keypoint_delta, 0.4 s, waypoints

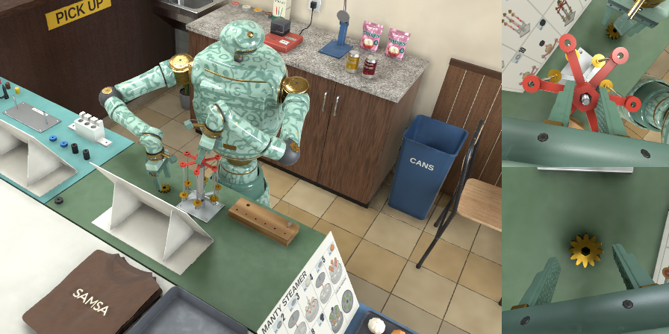R -271 1308 1482, 16 99 -3, -30 1 -95, 68. L -116 1107 1390, -32 95 4, 12 0 99, 28. Base. Camera 1356, 4 63 77, 100 -6 0

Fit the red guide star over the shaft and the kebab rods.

R500500500500500501500500501 L499516501500501489503501510 B500500500
